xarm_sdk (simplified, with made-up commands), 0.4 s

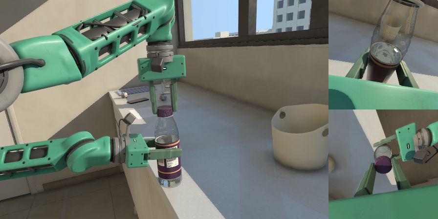R 638 -61 213, -1 0 -100, -90 44 1, 40. L 658 -68 107, 93 -34 -17, -35 -94 0, 58. Base. Camera 318 -510 380, 56 78 -28, 80 -60 -8
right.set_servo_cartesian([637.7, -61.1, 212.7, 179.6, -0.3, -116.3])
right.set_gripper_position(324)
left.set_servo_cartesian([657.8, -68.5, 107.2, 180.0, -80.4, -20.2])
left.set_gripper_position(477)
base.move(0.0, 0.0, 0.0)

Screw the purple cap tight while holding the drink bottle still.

right.set_servo_cartesian([638.8, -61.1, 212.7, 180.0, 0.0, -152.5])
right.set_gripper_position(225)
left.set_servo_cartesian([658.0, -69.0, 107.6, 179.8, -80.1, -19.9])
left.set_gripper_position(402)
base.move(0.0, 0.1, 0.0)
